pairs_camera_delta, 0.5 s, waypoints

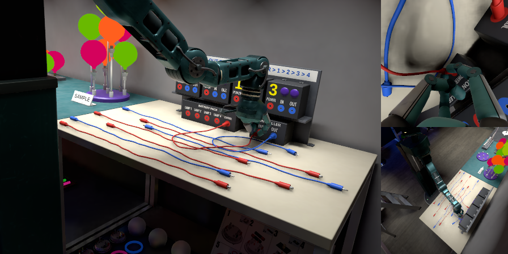R 222 22 1126, 26 68 68, 53 -69 48, 21, tips 0 30 107, 11 7 150, -11 7 150. Base. Camera 367, 8 -95 -29

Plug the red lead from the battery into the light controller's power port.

position x=+4 y=-2 z=+5 rotation rx=+0.0 ry=+0.0 rz=+0.0 grip=-1 thumb thumb_x=+0 thumb_y=+0 thumb_z=+0 index index_x=-22 index_y=-13 index_z=-16 middle middle_x=+23 middle_y=-13 middle_z=-16 | base forward=+0 left=+0 turn_left=+0.0
